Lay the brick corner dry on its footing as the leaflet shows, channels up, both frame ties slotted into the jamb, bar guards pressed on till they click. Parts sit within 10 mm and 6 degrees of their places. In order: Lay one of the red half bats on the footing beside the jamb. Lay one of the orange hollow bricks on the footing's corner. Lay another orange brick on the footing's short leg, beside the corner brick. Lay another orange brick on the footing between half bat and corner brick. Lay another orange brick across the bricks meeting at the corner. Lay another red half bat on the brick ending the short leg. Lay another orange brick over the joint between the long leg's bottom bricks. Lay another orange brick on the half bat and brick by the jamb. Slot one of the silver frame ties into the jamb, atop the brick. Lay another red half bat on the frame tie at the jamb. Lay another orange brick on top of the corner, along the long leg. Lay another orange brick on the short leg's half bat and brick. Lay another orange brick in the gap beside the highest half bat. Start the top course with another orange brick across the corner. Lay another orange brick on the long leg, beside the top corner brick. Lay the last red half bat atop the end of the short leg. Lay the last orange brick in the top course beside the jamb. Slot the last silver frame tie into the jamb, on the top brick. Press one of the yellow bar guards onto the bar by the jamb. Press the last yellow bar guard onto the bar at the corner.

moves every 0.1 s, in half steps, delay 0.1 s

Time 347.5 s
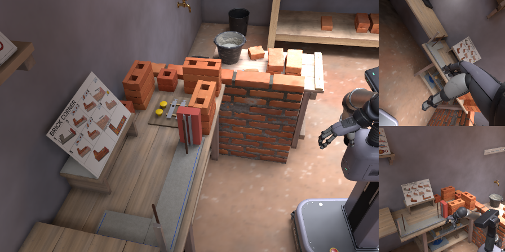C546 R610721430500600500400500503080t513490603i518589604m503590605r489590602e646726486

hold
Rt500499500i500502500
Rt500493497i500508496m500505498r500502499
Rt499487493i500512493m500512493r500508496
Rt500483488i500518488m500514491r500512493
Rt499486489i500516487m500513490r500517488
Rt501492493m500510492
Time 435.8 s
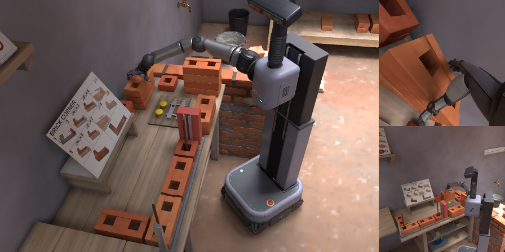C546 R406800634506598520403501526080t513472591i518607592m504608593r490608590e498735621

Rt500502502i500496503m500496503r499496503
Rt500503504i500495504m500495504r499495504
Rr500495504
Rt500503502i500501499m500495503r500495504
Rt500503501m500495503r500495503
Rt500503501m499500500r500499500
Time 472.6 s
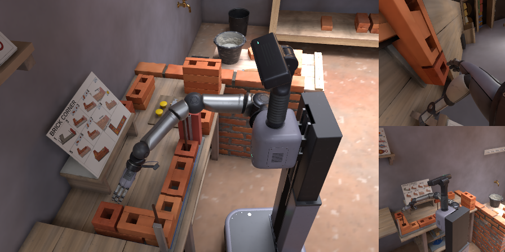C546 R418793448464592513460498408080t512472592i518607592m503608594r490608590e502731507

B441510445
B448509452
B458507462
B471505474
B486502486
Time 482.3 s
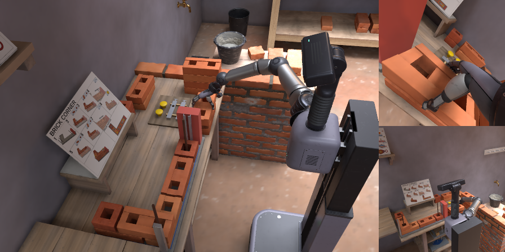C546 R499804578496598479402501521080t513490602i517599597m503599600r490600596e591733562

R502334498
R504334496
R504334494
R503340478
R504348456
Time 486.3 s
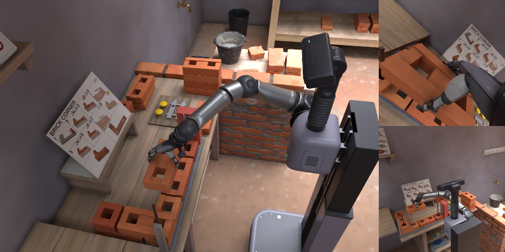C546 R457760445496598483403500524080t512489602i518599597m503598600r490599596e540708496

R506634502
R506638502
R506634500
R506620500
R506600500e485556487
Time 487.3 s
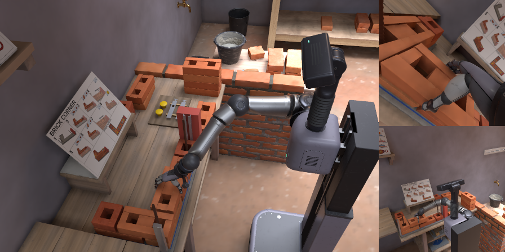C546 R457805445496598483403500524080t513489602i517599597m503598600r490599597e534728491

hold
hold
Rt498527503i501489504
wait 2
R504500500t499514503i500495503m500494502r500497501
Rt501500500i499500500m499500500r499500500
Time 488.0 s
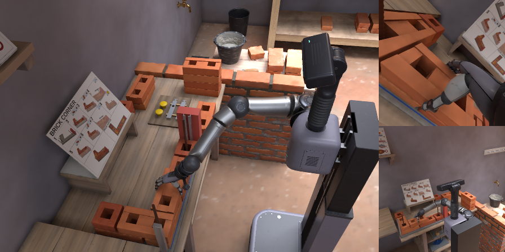C546 R457806445495598483403499524080t513489602i518599597m503598600r490599596e534728491

Rt500499499i500501499m500502499r500502499
Rt499498499i500502498m500503498r500503498
Rt500497498i500504497m500504497r500504497
Rt500492496i500506496m500507494r500508494
Rt499488493i500506496r500505496
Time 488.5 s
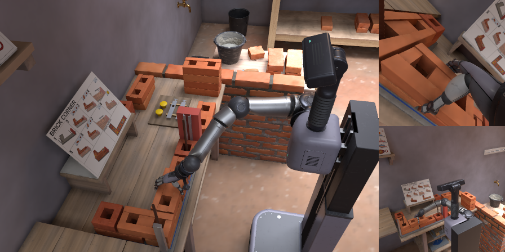C546 R457806445495598483403500524080t513483599i518604593m503604596r490605593e534729491

Rt498490494i500505497r500503498
Rt500494496i500502499
Rt501497497i500499501
R502484500t501498498
R502462500
R502426500
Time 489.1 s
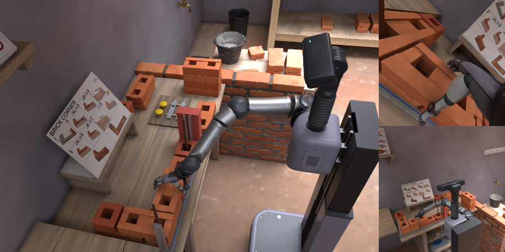C546 R458805445496598483403500524080t512472592i518607592m503608593r490608591e534727491

R502392500
R504366506500502500500e517430527
R507354516500504500500e522426535
R514362539500510498500
R522380571502520498500
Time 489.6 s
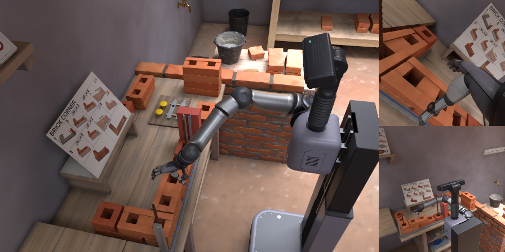C546 R458783446495598483403499526080t513472592i518607592m503608593r490608591e538714496

R532412600502530496500
R539444624502536496500e542440574
R543472636502540494500e542454578
R544488644504540494500e542464578
R544496644504542494500e542470572
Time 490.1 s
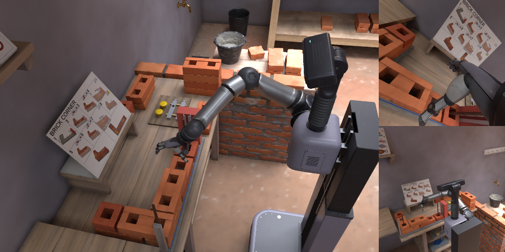C546 R464769468494599485411501545080t513472592i518607592m503608593r490608591e546702510

R544498646504542494500e544476570
R544498644504542494500e544480566
R544498644504542496500e546484564
R544498644504542496500e543488560
R544500644504542496500e543492558
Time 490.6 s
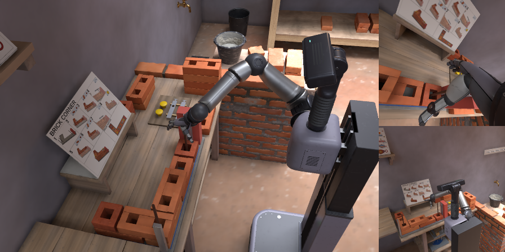C546 R473769497494599489428503569080t513472592i518607592m503608593r490608591e555698524

R544498644504542494500e543496556
R544500644504542494500e541500552
R544498644504542494500e541504548
R544500644504542494500e539508546
R544498644504542496500e536510542
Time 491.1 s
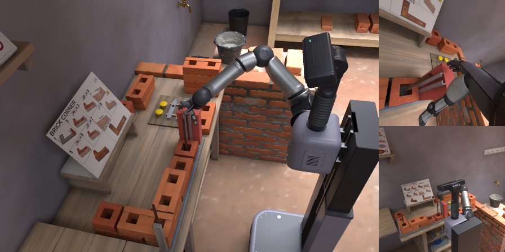C546 R481769526495600492451504587080t513472592i518607592m503608593r490608591e564698534

R542498642504542496500e532512540
R542498642504542496500e528514537
R542498642504542494500e524518533
R544500642504542494500e520520529
R544500644506542494500e514524527
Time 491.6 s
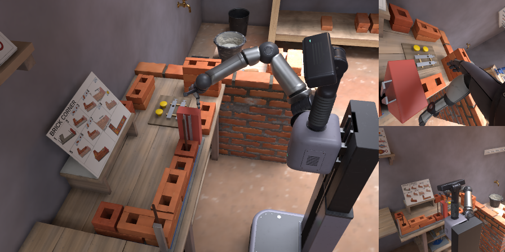C546 R490769556496600495478504597080t513472592i518607592m503608593r490608591e569701542

R544500644506542496500
R544498644506542496500
R542502640504542496500
R542510638504540496500
R534524614504534496500e479548513
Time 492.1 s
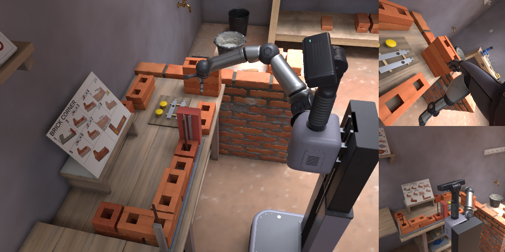C546 R498769585499600498507502600080t513472592i518607592m503608593r490608591e569706546

R524540577504522498500
R512544537
R507530512502504500500
R502514502
R502502498
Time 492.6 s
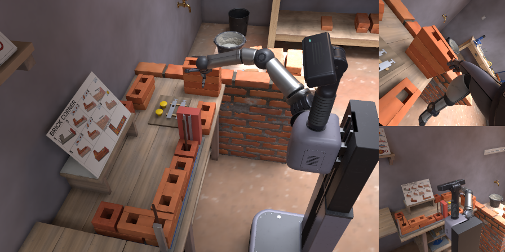C546 R502776598500600500519500598080t513472592i518607592m503608593r490608591e567712547

hold
hold
B500499500
B503493500
B509481499
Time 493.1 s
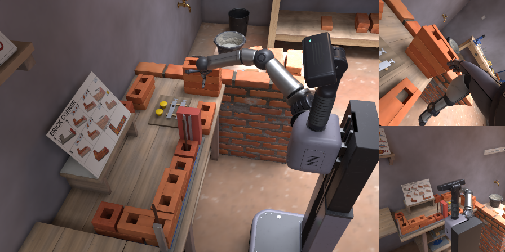C546 R502776598500600500519500598080t513472592i518607592m503608593r490608591e566713548

B515466498
B519454497
B522446497
B524443497
B524445497
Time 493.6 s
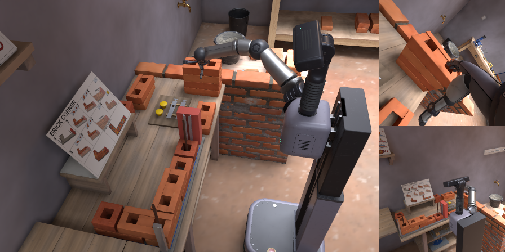C546 R499777624500600500520500598080t513472592i518607592m503608593r490608591e563713573

B521450497
B517459497
B512472498
B506487499
hold
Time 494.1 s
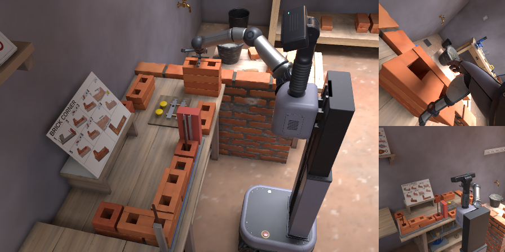C546 R497777645500600499521500598080t513472592i518607592m503608593r490608591e561712593

hold
hold
hold
hold
hold
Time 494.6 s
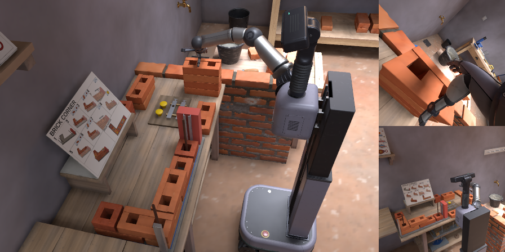C546 R497777645500600500521500598080t513472592i518607592m503608593r490608591e561713593

hold
hold
hold
R502518502
R502540504
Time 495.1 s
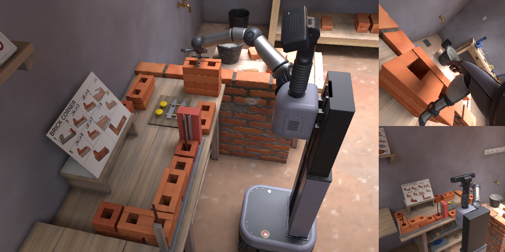C546 R497777644500600500521500598080t513472592i518607592m503608593r490608591e561713593

R502556504
R502556502
R500540498
hold
hold
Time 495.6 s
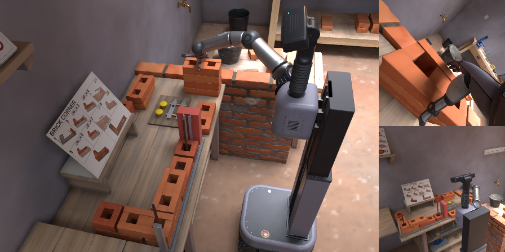C546 R497786645500600500521500598080t513472592i518607592m503608593r490608591e559717593

R502500498
hold
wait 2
Rt500503503i500497503m500496503r500496503
Rt500504504i500496504m500496504r500495504
Ri500495504m500496504r500495504
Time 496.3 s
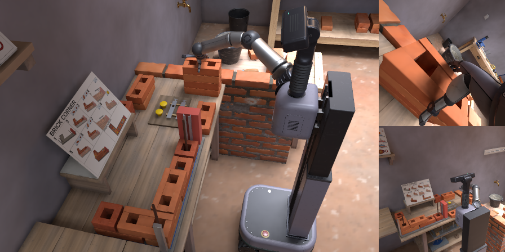C546 R497787645500600500521500598080t512474594i518605594m503605595r490605593e559717593

Rt500503502i500499501m500495504r500495504
Rm500494504r500497502
Rt500502501m500494504r500500499
Rt500502502m500499500r500500499
Rt500503502m500500499
Rt500503502
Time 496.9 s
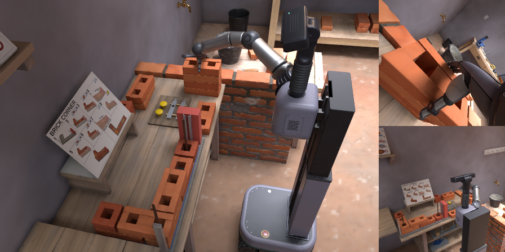C546 R498787645500600500521500598080t512480598i518605595m503602598r490603594e559717593

Rt500503501r500501500
Rt500503501i500499500
hold
Rt500501500
Rr500499500
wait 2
Rt500500501i500498501m500498501
Rt500508503i500493504m500495502r500499501
Rt501521506i500487506m500491503r500497502
Rt502531506i499482507m500488503r500495502
Rm500488502r500495502
